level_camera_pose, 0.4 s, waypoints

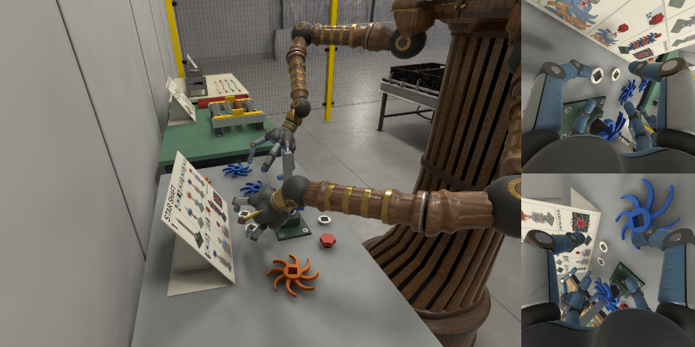R -12 528 1015, -55 73 -41, 84 46 -30, 115, tips 0 -68 179, 67 0 174, 0 67 174, -67 0 179. L -53 573 763, -43 68 59, -85 -52 -3, 94, tips 0 62 179, 53 0 179, 0 -52 179, -63 0 179. Base. Camera 669, -3 48 88, 100 6 0
R497632504445573459584546470115t500500500i500500500m500500500r500500500 L487643441457568559415448497094t500500500i500500500m500500500r500500500 B500500500

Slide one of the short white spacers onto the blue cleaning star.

R476633507445568452583551478122i510500504m500510504 L487643441457568559415448497095
